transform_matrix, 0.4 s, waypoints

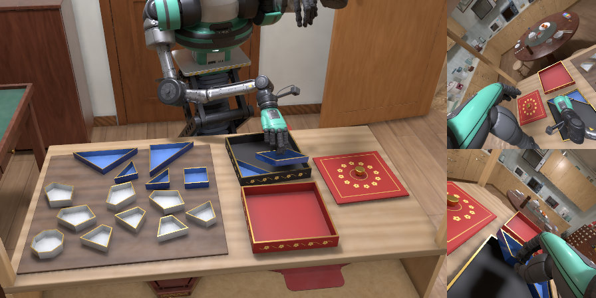R 576 17 78, 27 -4 -96, 95 -16 28, 0, tips 16 40 124, 23 53 125, 7 53 125, -10 43 56, -22 42 51. L 460 87 474, 0 0 -100, -100 0 0, 96, tips 15 12 123, 21 -106 124, 4 -106 125, -13 -107 122, -28 -104 102. Base. Camera 1646 -592 965, -76 29 -59, 36 93 0
right matrix: 0.163 0.948 0.273 0.576 0.987 -0.158 -0.039 0.017 0.006 0.275 -0.961 0.078; gripper: 0.000; thumb: 0.016 0.040 0.124; index: 0.023 0.053 0.125; middle: 0.007 0.053 0.125; ring: -0.010 0.043 0.056; little: -0.022 0.042 0.051
left matrix: 0.000 -1.000 0.000 0.460 -1.000 0.000 0.003 0.087 -0.003 0.000 -1.000 0.474; gripper: 0.096; thumb: 0.015 0.012 0.123; index: 0.021 -0.106 0.124; middle: 0.004 -0.106 0.125; ring: -0.013 -0.107 0.122; little: -0.028 -0.104 0.102
base: 0.000 0.000 0.000

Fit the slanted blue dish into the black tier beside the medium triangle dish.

right matrix: 0.150 0.948 0.282 0.575 0.989 -0.142 -0.047 0.016 -0.004 0.286 -0.958 0.074; thumb: 0.019 0.057 0.117; index: 0.021 0.043 0.121; middle: 0.005 0.045 0.120; ring: -0.010 0.042 0.056; little: -0.021 0.041 0.052
left matrix: 0.000 -1.000 0.000 0.459 -1.000 0.000 0.003 0.086 -0.003 0.000 -1.000 0.474
